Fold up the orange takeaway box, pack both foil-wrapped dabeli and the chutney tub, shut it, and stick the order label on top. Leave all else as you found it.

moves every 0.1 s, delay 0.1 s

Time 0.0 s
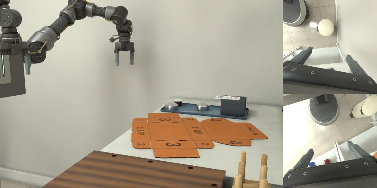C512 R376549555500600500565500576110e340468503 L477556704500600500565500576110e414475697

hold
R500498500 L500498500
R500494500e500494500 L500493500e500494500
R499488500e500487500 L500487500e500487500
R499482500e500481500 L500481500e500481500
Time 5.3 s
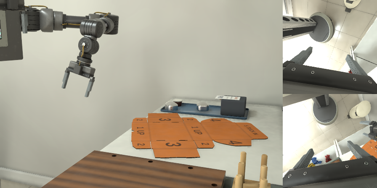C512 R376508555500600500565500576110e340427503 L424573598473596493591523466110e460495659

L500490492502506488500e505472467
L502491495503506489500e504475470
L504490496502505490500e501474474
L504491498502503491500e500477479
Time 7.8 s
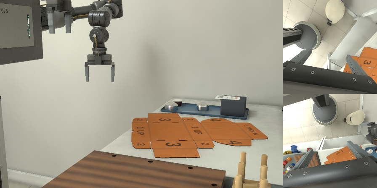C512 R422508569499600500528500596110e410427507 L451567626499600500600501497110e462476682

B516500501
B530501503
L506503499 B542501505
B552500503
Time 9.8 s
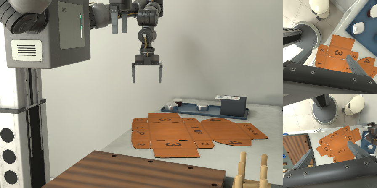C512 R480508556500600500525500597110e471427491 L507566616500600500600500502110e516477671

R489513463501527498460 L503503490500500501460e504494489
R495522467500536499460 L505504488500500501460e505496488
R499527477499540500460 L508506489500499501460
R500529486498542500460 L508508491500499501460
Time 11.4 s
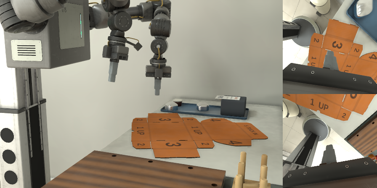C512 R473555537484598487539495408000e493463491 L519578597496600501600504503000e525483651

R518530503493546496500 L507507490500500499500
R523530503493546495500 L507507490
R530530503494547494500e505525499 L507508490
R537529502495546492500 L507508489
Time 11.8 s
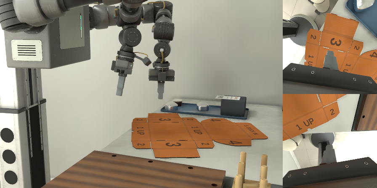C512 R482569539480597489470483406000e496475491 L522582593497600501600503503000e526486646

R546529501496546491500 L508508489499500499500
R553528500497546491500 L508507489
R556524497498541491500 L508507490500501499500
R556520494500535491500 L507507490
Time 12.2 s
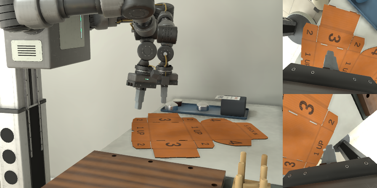C512 R503581539487599494415486449000e497486490 L526585588498600500600502503000e527488641

R551514493501528491500 L506507491500500499500
R544510492501523492500 L506506492500500498500
R538508492501519494500e501506501 L504505494
R532506492502515495500 L504503495
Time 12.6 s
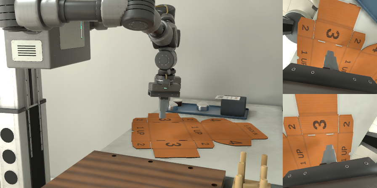C512 R524588535496600498401496487000e498492490 L528588584499600500600501502000e528490637

R519502495501508497500
L501500499
R500499500500500499500
L499500500
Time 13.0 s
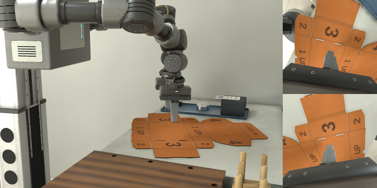C512 R530589533499600500400499498000e498493490 L529589583500600500600500502000e528491637

hold
R500502501 L500502500
R498513501 L499513501
R496525501 L497524501
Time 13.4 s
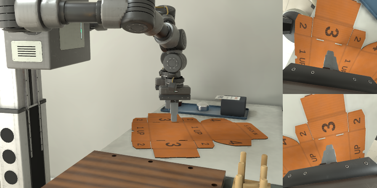C512 R530590533500600500400500498000e498494490 L529590583500600500600500502000e528493637

R496530502 L496530501
R496530501500501500500 L497530501500501500500
R497523501 L498523501
R499514500 L499514501
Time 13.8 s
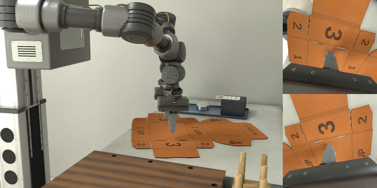C512 R528603534499600500400499499000e497503492 L528602584499600500600501502000e528502635

R500509500 L499510500
R500508500 L499508500
R500507500 L500506500
R499506500 L500506500
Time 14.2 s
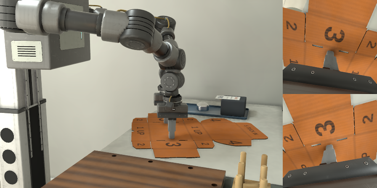C512 R528606534500600500400500499000e497505492 L528606584500600500600500502000e528504635

R498505499500501500500 L501506499500501500500
R496505498500503501500 L503506498500503500500
R493505496500506501500 L506506496500507500500
R490505494500509501500 L508506494500509500500
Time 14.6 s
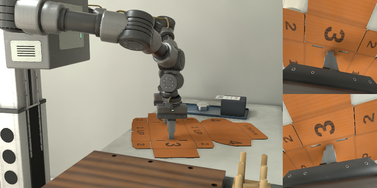C512 R528607534500600500400500502000e497506491 L528606584500600500600500498000e528504634

R487505493500511501500 L510506491500511500500
R486505492500512501500 L512506489500512500500
R486505493500513501500 L512506488500512500500e501497484
R486505494500513501500 L512506489500513500500e500499486
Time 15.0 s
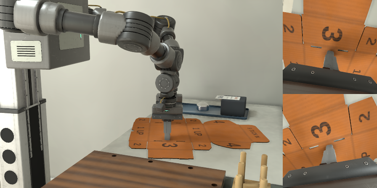C512 R524607532501600500401501516000e496507486 L531606581500600500599501484000e528503632

R487505495500511502500 L511506489500512500500e500500486
R489505496500510502500 L510506490500510499500
R491505497500508501500 L508506491499507499500
R494505498500505501500 L506506494499505500500
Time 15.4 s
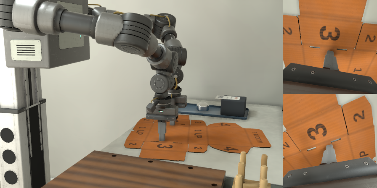C512 R518607530501600500406501534000e495509481 L535606577500600500594500466000e528502626

R496501498 L504503496
R496496498 L502498499
R489487495 L496488509
R478479492e498484482 L489480522501500499500
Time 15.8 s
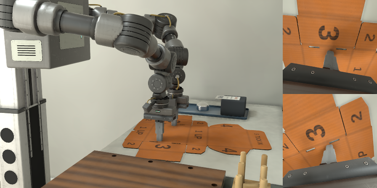C512 R516605529500600500407500537000e494507479 L536606576499600500593501463000e528500627

R464482487498500501500e497486481 L484482536502500499500
R454489481496500502500e497486483 L480488546504500499500
R452494478495500502500e498484487 L479494549504500498500
R453497477495500502500e497491488 L480497549505500498500
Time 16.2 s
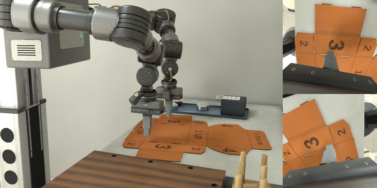C512 R500599522499600496407500537000e493501471 L528599593502600504593500463000e527494642

R457498480496500502500e497498491 L483498543505500499500
R464498484497500502500e499495496 L485498535
R480499490498500502500e501493501 L491499520502500500500
R493500496e500498501 L497499507
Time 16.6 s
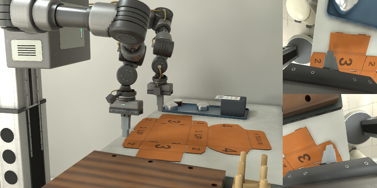C512 R484598515497600491407500537000e492499469 L522598609503600508593500463000e525493652

R499501499
hold
L500501499
hold
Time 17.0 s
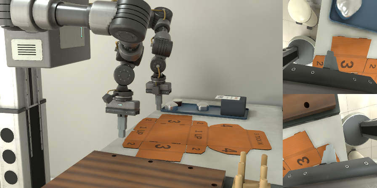C512 R483598514496599491407499537000e492499469 L521598610503599510593500463000e525493652

R500499501
hold
hold
hold
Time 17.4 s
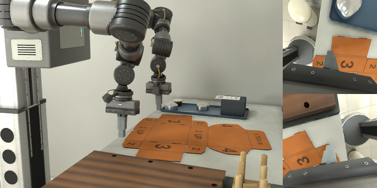C512 R483598514496599491407499537000e492499469 L521598611503599510593500463000e525493652

R505504494500497500500 L493504500500496500500
R511508489500493500500 L486508500500492500500
R514510486500490500500 L483510500500491500500
R514510486500490500500 L483510500500491500500
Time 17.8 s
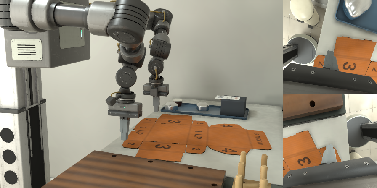C512 R486600510496599490404499528000e491500465 L517601611503599510596500472000e525496652

R509511491 L489511500500494500500
R503511498500498499500 L496511499
R501510501 L499510500
R500508501 L500508500
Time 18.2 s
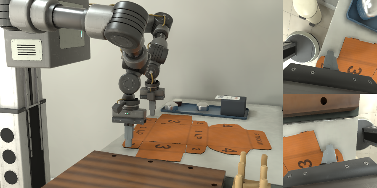C512 R489605508497599490403500523000e490502464 L513605610502599510597500477000e525499651

R500508500 L500507500
R500507500 L500507499
R500504500 L500505499
hold
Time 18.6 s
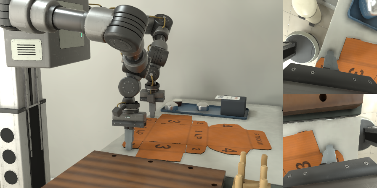C512 R489607508498599490403500523000e490505464 L514607610503599510597500477000e525502651

hold
R501503506 L498504495
R502502510 L497503491
R502499510 L497500490
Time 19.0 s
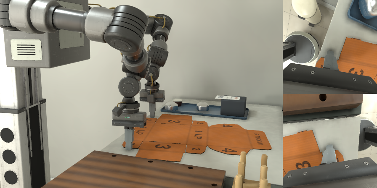C512 R489607509498599489403500523000e491505466 L513607610503599511597500477000e525502649

R502496505 L499497494
R501496500 L500497499
R499498497 L500499502
R498503497 L500503503
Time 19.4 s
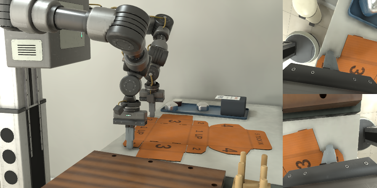C512 R489606509498599490403500523000e491504466 L513606609502599510597500477000e525501650

R500506500 L500506501
R502504505e503500508 L499504496
R503502509e504499509 L498503492
R503499509 L498500491
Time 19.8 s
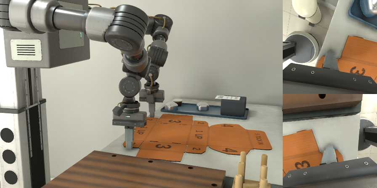C512 R489607510497599489403500523000e491504467 L513607609503599511597500477000e526502649

R502495507 L499496492e502494494
R502489507 L499490491
R501486508 L498486491
R501490508 L498490492
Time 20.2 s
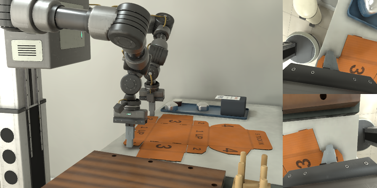C512 R490603510497599488403500523000e492502468 L513603609503599512597500477000e526499647

hold
hold
hold
R502492509505500499500 L498493490495500501500
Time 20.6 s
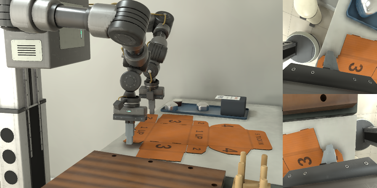C512 R490603510497599488403500523000e492501468 L513603608502599512597500477000e526498647

R503484513508500498500 L497485487492500502500
R504480518509500498500 L496481482491500502500
R505482521509500498500 L496481478491500502500
R506484523508500498500 L496484476492500502500
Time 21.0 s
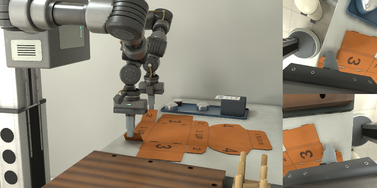C512 R491595516499600498403500523000e491496464 L511595603500600502597500477000e525494651

R506487524507500499500 L495487475493500501500
R506492527507500499500 L494492473493500501500
R507497531508500498500e503502506 L493498470492500502500
R507505532508500498500e503510508 L492505468492500502500
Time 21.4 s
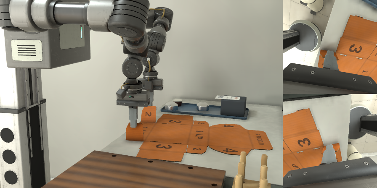C512 R494591527502600508403500523000e492496467 L509591591498600492597500477000e526493648

R508511531508500498500e503514512 L493511469492500502500
R507517527e503518513 L494517473494499501500e502518486
R505520522503500499500e502520514 L495520479e503516483
R503519516500500500500 L496519485500500500500
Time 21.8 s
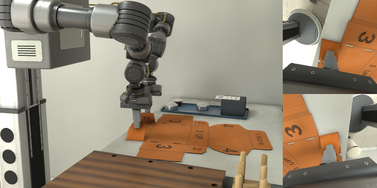C512 R497598539503599516403500523000e493503473 L506598580496599484597500478000e527500642

R502517509497500500500 L497517491503501500500
R501513505497500500500 L499513495503500499500
R500507502498500500500 L500507497502500499500
R500494501 L500493499
